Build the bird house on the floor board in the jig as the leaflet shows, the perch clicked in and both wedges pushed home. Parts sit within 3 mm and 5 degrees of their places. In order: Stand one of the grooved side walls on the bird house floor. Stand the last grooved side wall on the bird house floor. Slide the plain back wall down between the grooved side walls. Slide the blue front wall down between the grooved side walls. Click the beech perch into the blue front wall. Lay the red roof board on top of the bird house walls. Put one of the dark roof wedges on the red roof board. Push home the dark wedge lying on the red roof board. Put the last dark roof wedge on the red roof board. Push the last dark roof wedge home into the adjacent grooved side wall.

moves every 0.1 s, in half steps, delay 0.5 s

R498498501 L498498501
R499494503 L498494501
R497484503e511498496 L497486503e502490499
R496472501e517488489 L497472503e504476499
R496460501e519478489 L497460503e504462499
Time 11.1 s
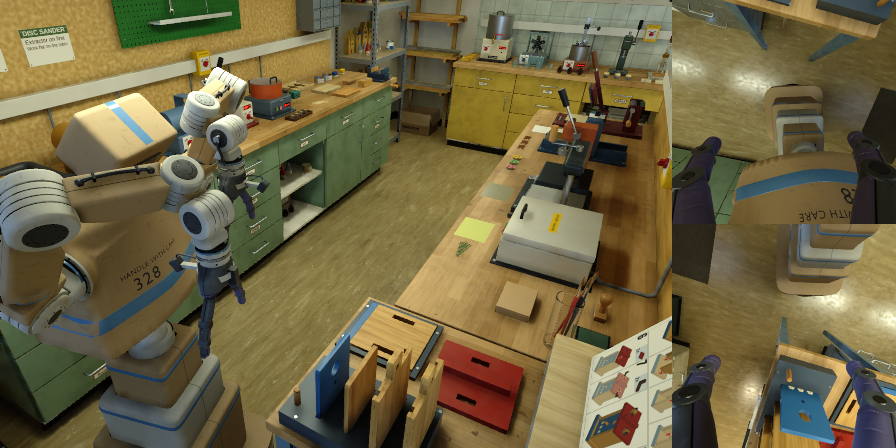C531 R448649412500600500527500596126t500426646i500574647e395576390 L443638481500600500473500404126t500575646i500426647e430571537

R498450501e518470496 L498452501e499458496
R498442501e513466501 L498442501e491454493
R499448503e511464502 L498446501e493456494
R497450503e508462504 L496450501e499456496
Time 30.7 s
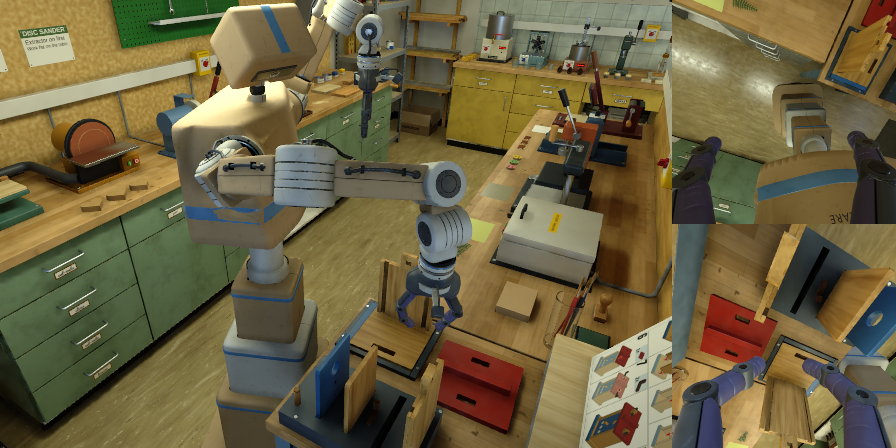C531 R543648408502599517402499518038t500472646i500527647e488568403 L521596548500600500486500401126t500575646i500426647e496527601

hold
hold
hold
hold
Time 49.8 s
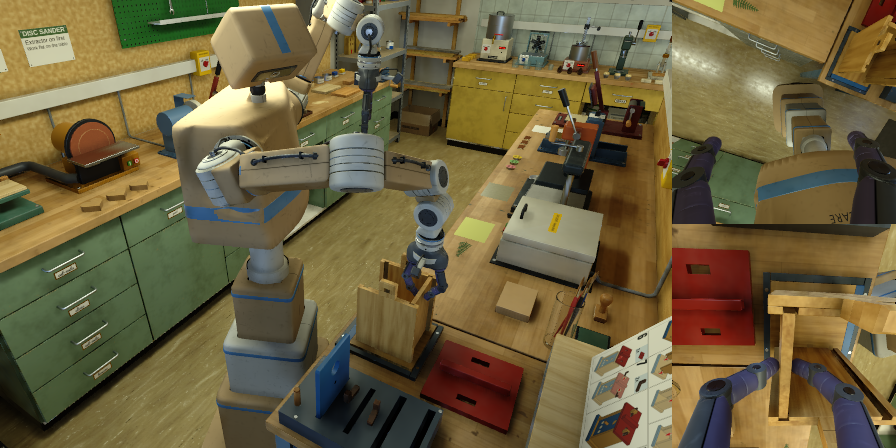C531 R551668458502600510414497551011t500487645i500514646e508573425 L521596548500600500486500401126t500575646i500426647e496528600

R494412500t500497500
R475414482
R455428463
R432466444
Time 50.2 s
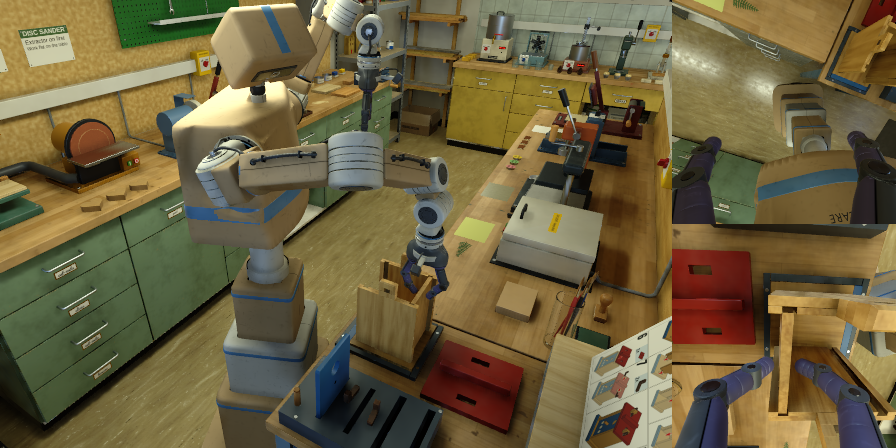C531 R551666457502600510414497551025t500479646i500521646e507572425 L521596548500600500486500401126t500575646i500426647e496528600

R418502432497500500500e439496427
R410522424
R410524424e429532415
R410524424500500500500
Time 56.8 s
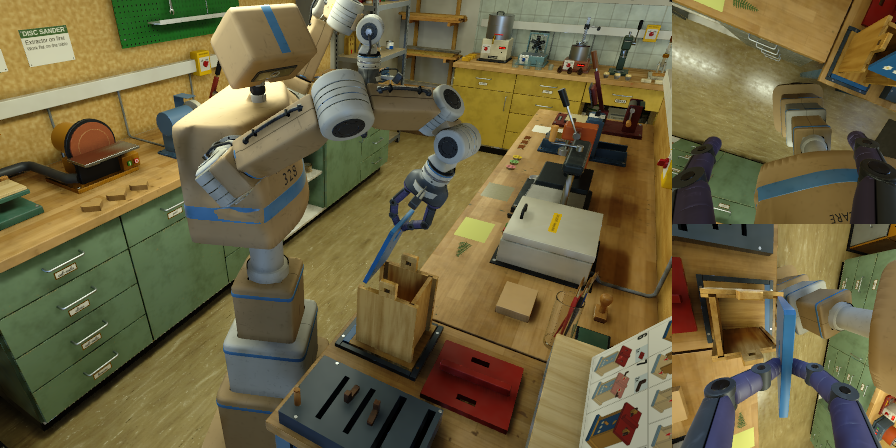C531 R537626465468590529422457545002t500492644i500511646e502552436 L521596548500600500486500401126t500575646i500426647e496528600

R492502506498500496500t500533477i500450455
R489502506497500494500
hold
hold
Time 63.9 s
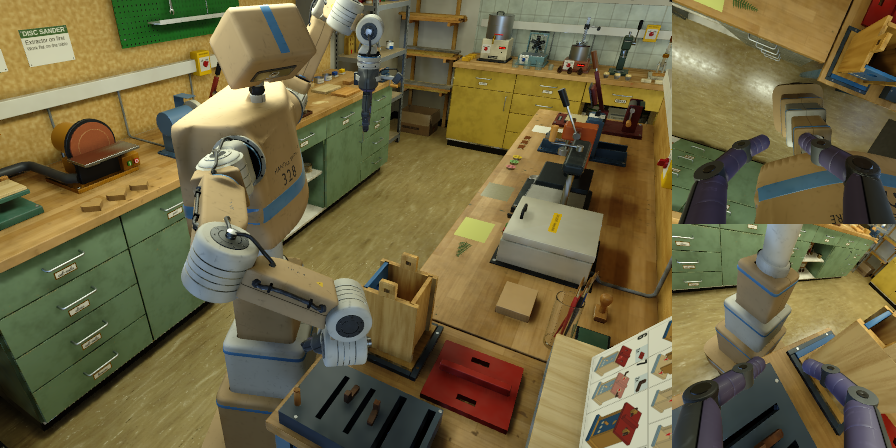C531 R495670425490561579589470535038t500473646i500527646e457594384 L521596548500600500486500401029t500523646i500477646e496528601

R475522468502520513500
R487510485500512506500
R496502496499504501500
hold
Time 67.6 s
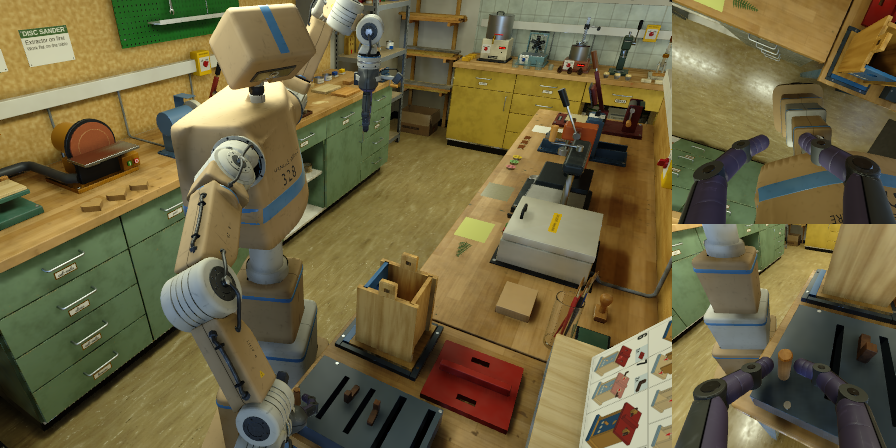C531 R480696406516555582598499482018t500482646i500517646e449608384 L521596548500600500486500401029t500523646i500477646e496528601

Rt500509496i500485493
Rt500513495i500481491
Ri500483492
Rt500513495i500482492
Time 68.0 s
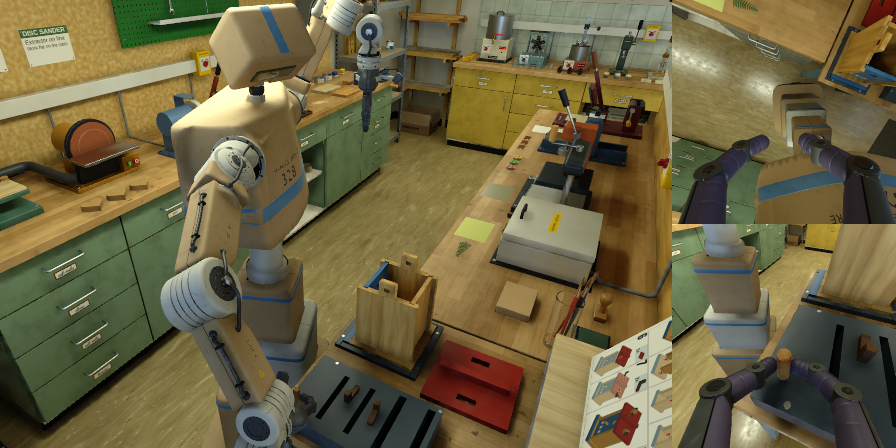C531 R480696406516555582598499482011t500485646i500513647e449608384 L521596548500600500486500401029t500523646i500477646e496528601

Rt500512495
hold
hold
R497490503 L500510489497494503500
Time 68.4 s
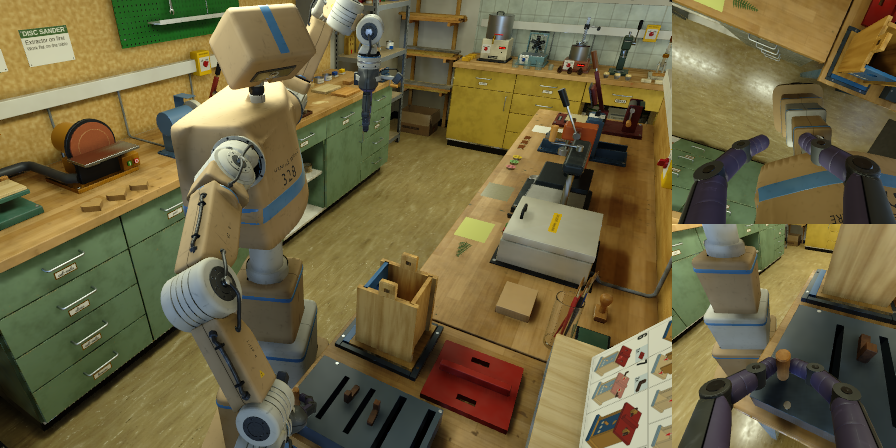C531 R480696406516555582598499482009t500486645i500511646e449608384 L521596548500600500486500401029t500523646i500477646e496528601

R497482503 L500524473493486507500
R500470503 L504540455489480509500
R499460507499500499500 L505550442486474512500
R505448527495498490500 L505560428484468515500
R512444552488498478500 L504568419479464516500
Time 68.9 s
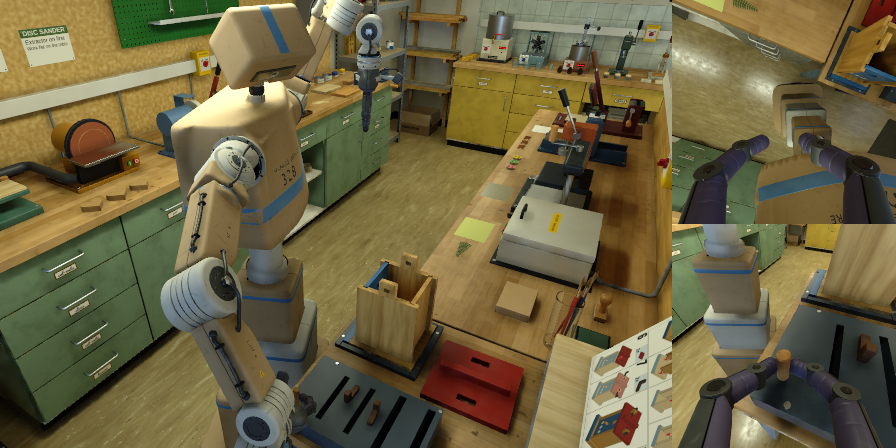C531 R480696406516555582598499482008t500487645i500512646e449608384 L521596548500600500486500401029t500523646i500477646e496528601

R524462583480500465500 L506572415479462516500
R535482606476502456500 L506572418479462516500
R539492616474504449500 L508572415478462518500
R541494612474504446500 L508572415477462516500
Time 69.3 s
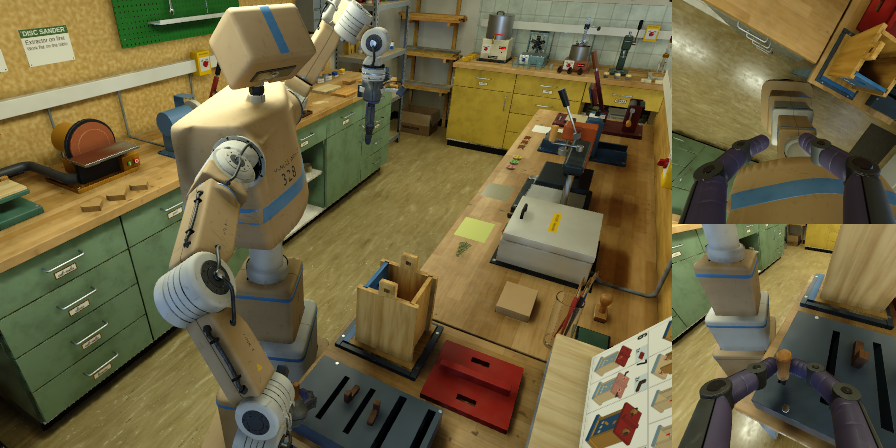C531 R480691407516555582598499481008t500487645i500512646e447605384 L522603539494600494499494400030t500523646i500477646e506533598

R538496609473504444500 L507576411478460518500
R533498602471504446500 L505572412479460516500
R530500597471504446500 L505574412479460516500
R529502590471502446500 L506572415478462515500
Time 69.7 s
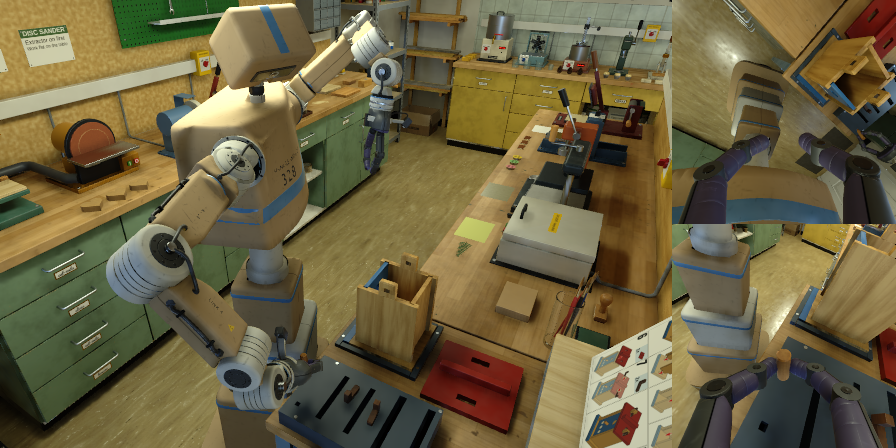C531 R485684422528561575596475485008t500487645i500512646e432593384 L523618521485597478527483405030t500523646i500477646e520547592

R528506584471502446500 L506574418478464515500
R525508581473502447500 L503576421481464515500e510582460
R523508581471504449500 L500576429483470512500
R524510583470504447500 L496574439486476509500
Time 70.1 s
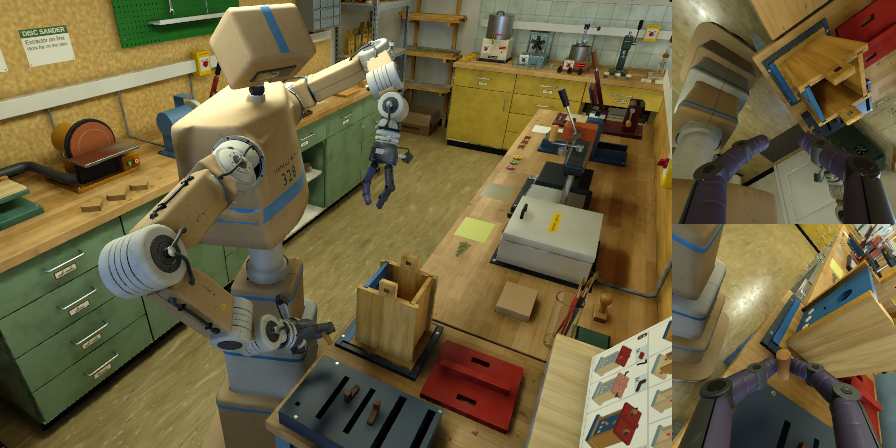C531 R494684443552559562579439492008t500487645i500512646e431594384 L525634502481590460554476419030t500523646i500477646e530563585

R530510580473504450500 L494566459
R535506574476504456500e510606577 L493556475497494500500
R536504555485502472500e501568555 L494542486
R529504533492502488500e504532531 L494532492
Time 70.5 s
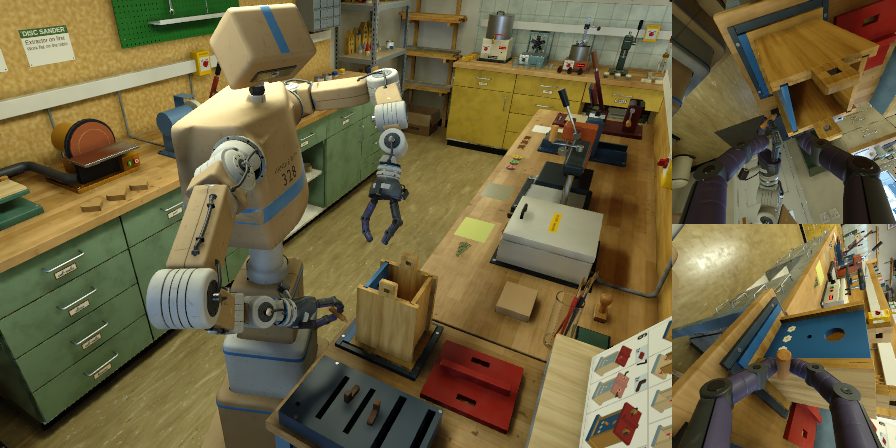C531 R502685460572546551551414505008t500487645i500512646e444614386 L526649483483581444575474440030t500523646i500477646e534581577

R518500516e508512512 L496518496499500499500
R504498507
hold
hold
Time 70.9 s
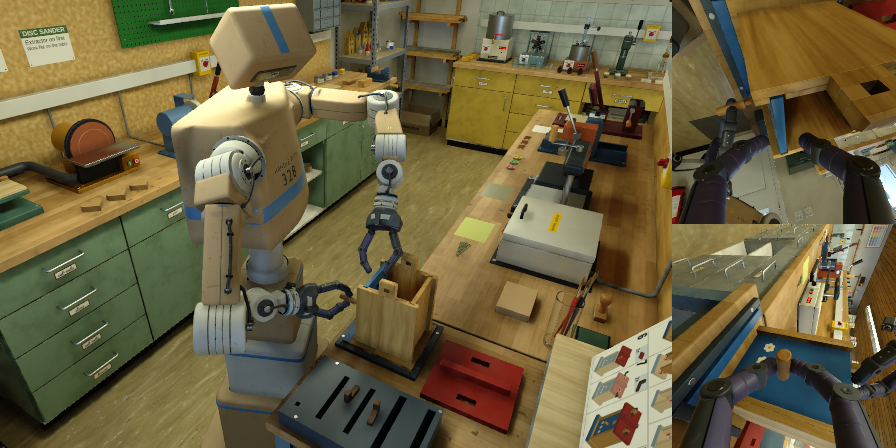C531 R509686475586527543520404522008t500487645i500512646e450641400 L526663473486577438583475450030t500523646i500477646e533593570

hold
hold
L500498503
L500496503
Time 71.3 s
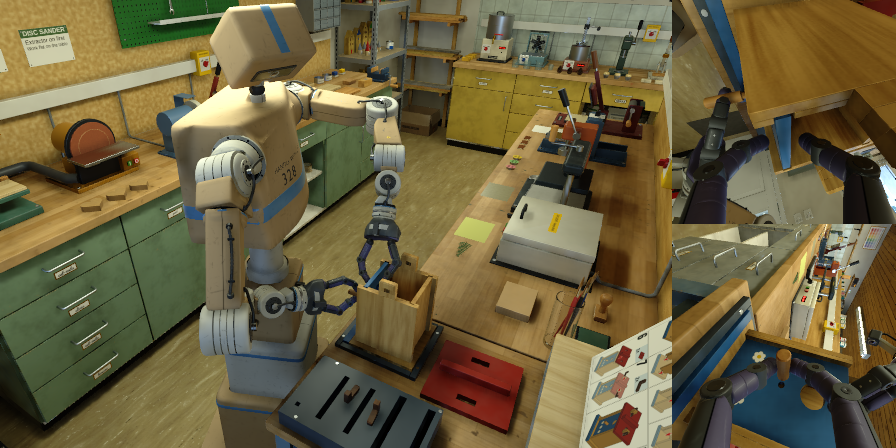C531 R513687479588524541515404525008t500487645i500512646e450645405 L525668471487577438583474450030t500523646i500477646e533597568

hold
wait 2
R500498500
R503498497
R506498497
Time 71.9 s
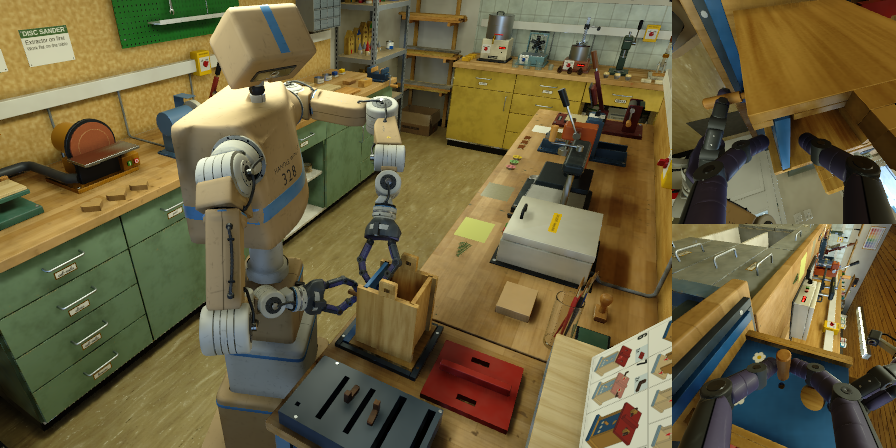C531 R513687479588524541515404525008t500487645i500512646e450645405 L526668472487577438583474450030t500523646i500477646e533597569

R507496496500502500500
R507496496
R507498496
R507498496
R508498494
R507498496
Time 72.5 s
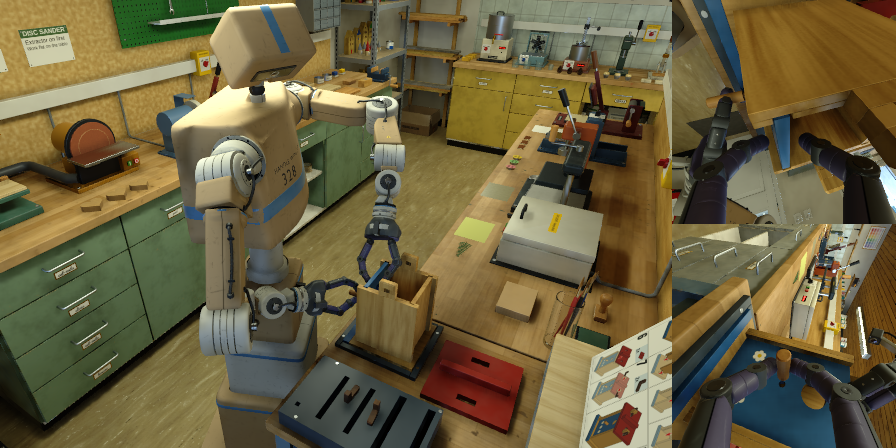C531 R514687479588524541515404525008t500487645i500512646e450645404 L526668472487577438583474450030t500523646i500477646e533596569

R507498496
R508496497
R508496497
R504496498
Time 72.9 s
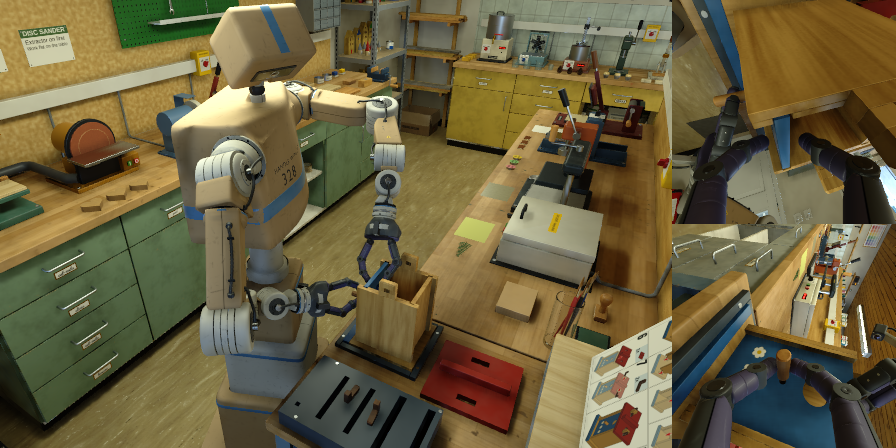C531 R515687477588524540515404525008t500487645i500512646e451644404 L526668472487577438583474450030t500523646i500477646e533596569

hold
R499498501
hold
hold
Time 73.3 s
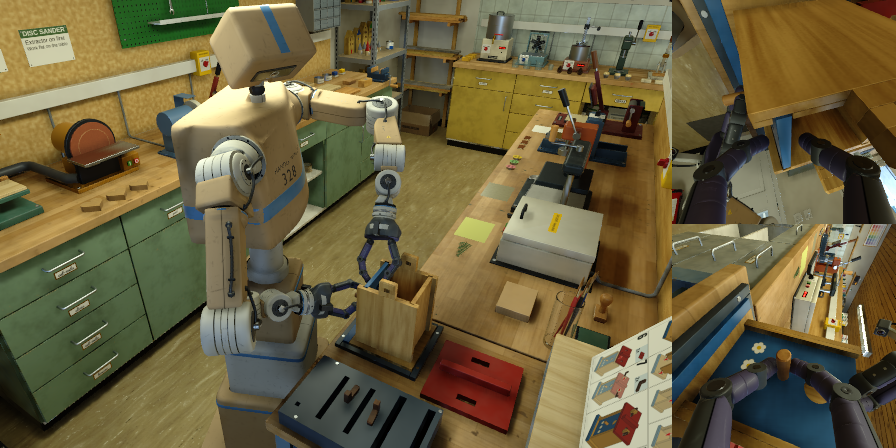C531 R517687476588524540515404525008t500487645i500512646e452643403 L526668472487577438583474450030t500523646i500477646e533596569

hold
Rt500509496i500486494 Lt500495500i500505500
Rt500503499i500495498 Lt500489500i500511500
Rt500499500i500501500 Lt500489500i500511500
Rt500497500i500503500 Lt500496499i500506498
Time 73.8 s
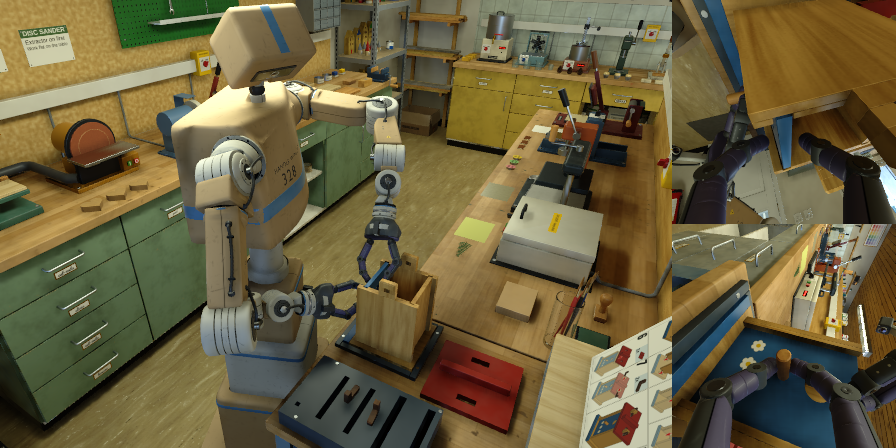C531 R518687475588524540515404525008t500487645i500512646e452643402 L526668472487577438583474450030t500523646i500477646e533596569

Rt500495500i500504500 Lt500484493i500524489
Lt500473485i500539475
Rt500498500i500504500 Lt500466477i500547462
Li500545465
R496496504 Lt500469479i500543467
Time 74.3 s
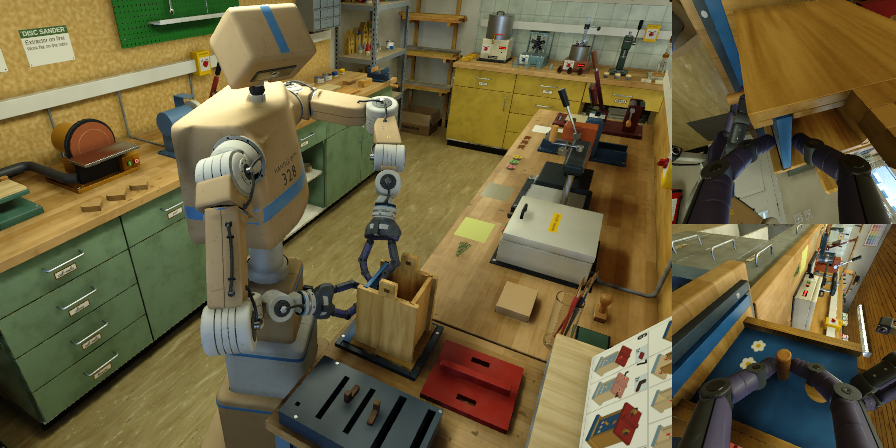C531 R518687475588524540515404525010t500486646i500513646e452643402 L526668472487577438583474450013t500514646i500485646e533596569

R489496509t500499500 Lt500471481i500542470
R481498512i500501500 Lt500472482i500541471
R474498516 Li500540472
R468498520 Lt500473483
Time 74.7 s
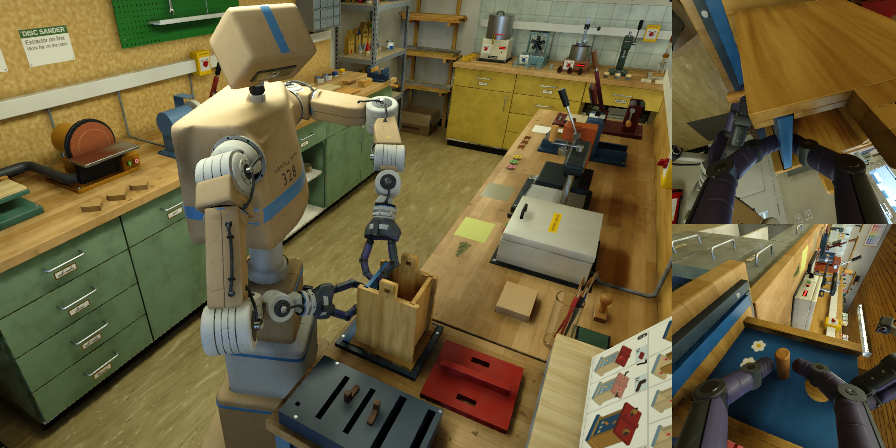C531 R518687475588524540515404525019t500481646i500517646e452643402 L525668472486577438583474450004t500510644i500490644e533596569

R472498518500502500500
R478498515 Li500539473
R488498510500500500500
R493498504 Li500539474
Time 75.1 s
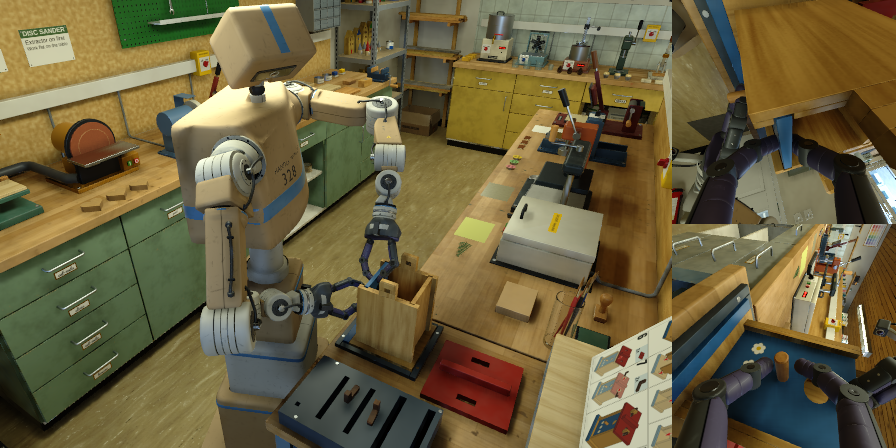C531 R517687476588524540515404525021t500481646i500518646e451643403 L525668472486577438583475450004t500510644i500490644e533596569

hold
hold
R501486501
R501474501
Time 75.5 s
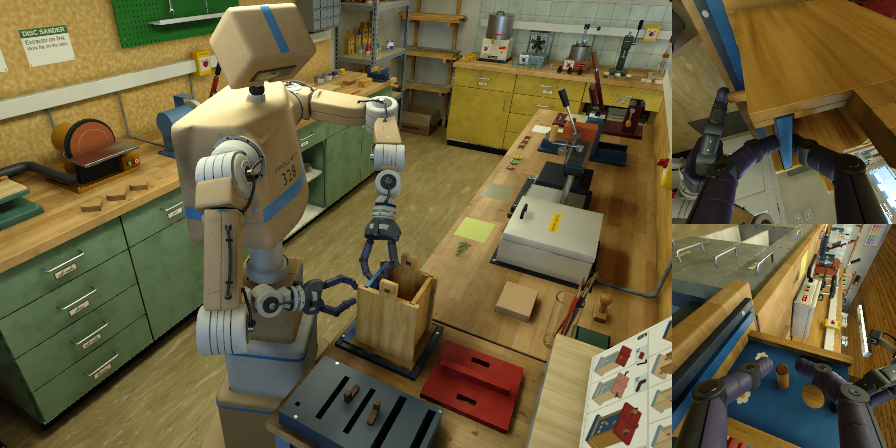C531 R511687480588524540515404524022t500480646i500519646e448646405 L525668472486577438583475450004t500510644i500490644e533596569

R501470501 Lt500474484i500538474
R501474501
R504484498
R506494497
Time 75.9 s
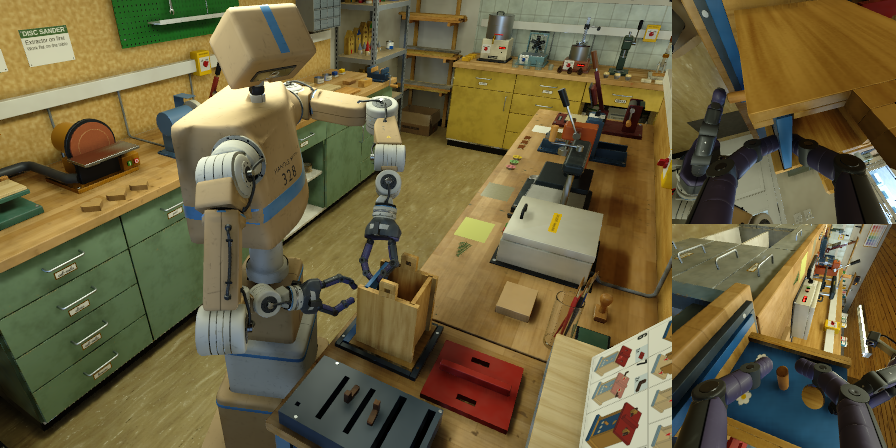C531 R511687480588525540515404525022t500480646i500519646e448646405 L525668472486577438583475450004t500510644i500489644e533596568

R507496498
R508494500t500500501
R511492497
R514492494
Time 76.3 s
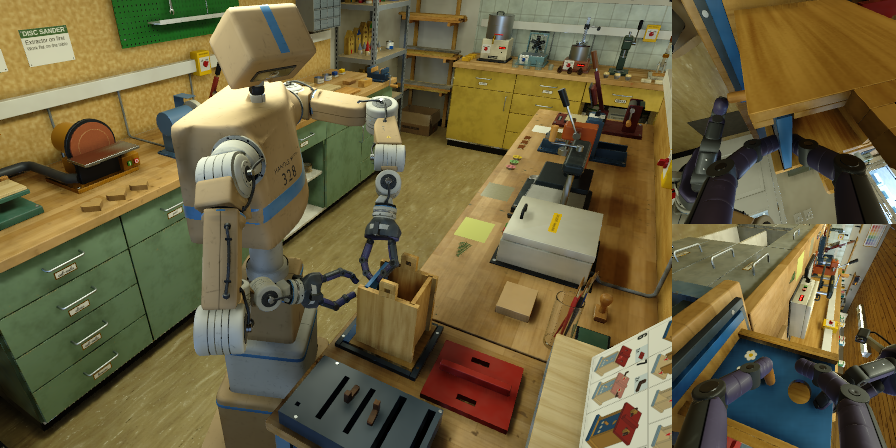C531 R511682480588525540516404525022t500480646i500519646e448645404 L525668472486577438583475450004t500510644i500490644e533596568

R517494491t500498501e517494494
R521494489 Li500536476
Rt500496502
Rt500496502
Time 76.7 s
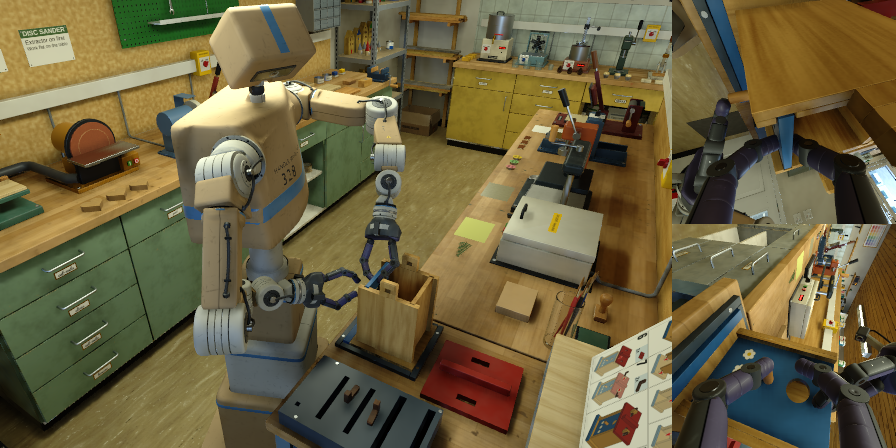C531 R512682479588525540516404524021t500482645i500519646e448644403 L526668472487577438583474450004t500510644i500490644e533596568

R508496497 Lt500473484i500535477
R500498503t500495502
R495500506
R489502509t500496502
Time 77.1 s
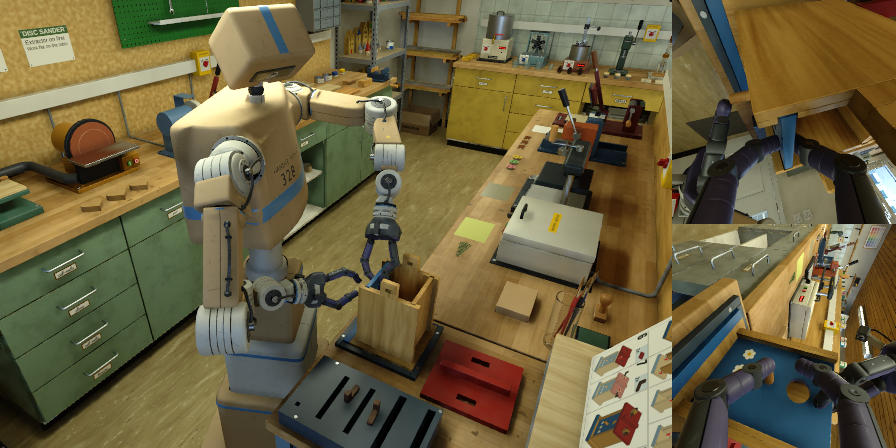C531 R513681479587526541517404524020t500483645i500519646e450643402 L526668472487577438583474451004t500511645i500491644e533597568

R489512509 Li500534478
R490520507t500501500 Lt500474485
R494522503t500502499
R496520502t500503498
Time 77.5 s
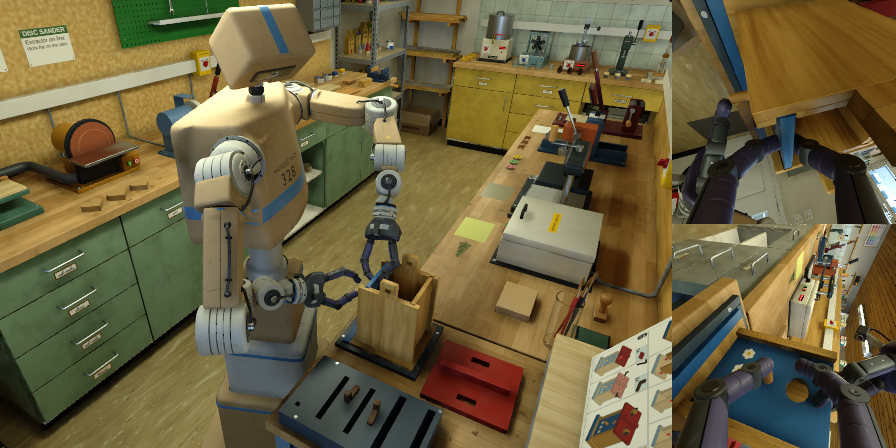C531 R513681479588525540516404524021t500481646i500519646e450643402 L526668472486577438583475450004t500511645i500490644e533597568

R497512503
hold
hold
hold
